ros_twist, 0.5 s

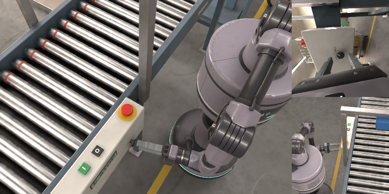R 127 -431 732, -47 -88 -6, -12 12 -99, 60. Camera 472 -516 1726, -48 13 -86, 22 98 3

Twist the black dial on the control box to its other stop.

twist: {linear: {x: 0.073, y: 0.137, z: 0.006}, angular: {x: 0.00, y: 0.00, z: 0.00}}
gripper: {position: 0.060}
